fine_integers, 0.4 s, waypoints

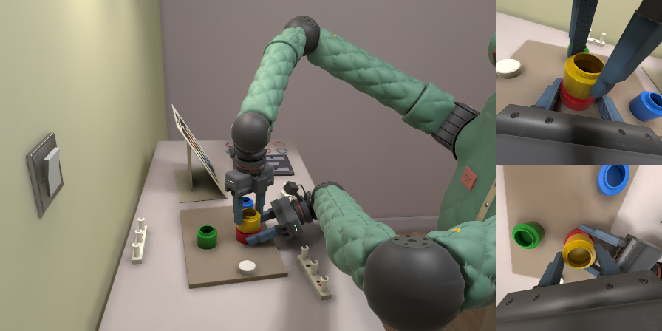R 722 1 76, 1 1 -100, -82 -58 -1, 55. L 719 1 28, 92 4 -38, 5 -100 0, 61. Camera 814 861 597, -9 -91 -41, -100 9 2
72193,95,7613,-27820,14367,-5,5482,71917,62,2790,-25893,-597,-17324,6099

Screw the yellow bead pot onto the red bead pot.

72195,71,7472,-18646,25258,38,5092,71944,72,2689,-25880,-688,-17396,5600
